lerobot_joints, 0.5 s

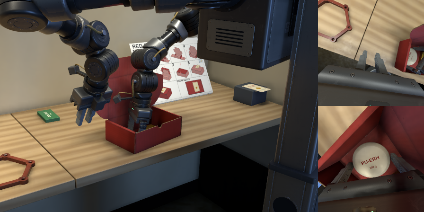R joints 69 -1 -118 72 -49 -14 -74, 477 9 18, 8 14 -99, 85 -53 0, 110. L joints 82 41 -117 123 -55 -47 -23, 468 248 157, 44 -4 -90, -10 -100 0, 23. Torso joints 848. Base. Camera -368 955 590, 58 -74 -33, -78 -62 4
{"right_j1.pos": 69.4, "right_j2.pos": -1.4, "right_j3.pos": -118.4, "right_j4.pos": 72.4, "right_j5.pos": -48.6, "right_j6.pos": -14.3, "right_j7.pos": -74.3, "right_grip.pos": 100, "left_j1.pos": 81.6, "left_j2.pos": 40.6, "left_j3.pos": -116.5, "left_j4.pos": 123.0, "left_j5.pos": -55.0, "left_j6.pos": -47.1, "left_j7.pos": -22.6, "left_grip.pos": 21, "t1.pos": 847.5, "forward.pos": 0.0, "left.pos": 0.0, "turn_left.pos": 0.0}

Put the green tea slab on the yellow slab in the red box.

{"right_j1.pos": 71.6, "right_j2.pos": -0.6, "right_j3.pos": -117.0, "right_j4.pos": 76.0, "right_j5.pos": -50.9, "right_j6.pos": -14.5, "right_j7.pos": -72.1, "right_grip.pos": 100, "left_j1.pos": 80.9, "left_j2.pos": 42.4, "left_j3.pos": -114.7, "left_j4.pos": 114.5, "left_j5.pos": -50.6, "left_j6.pos": -40.3, "left_j7.pos": -31.4, "left_grip.pos": 58, "t1.pos": 847.5, "forward.pos": 0.0, "left.pos": 0.0, "turn_left.pos": 0.0}
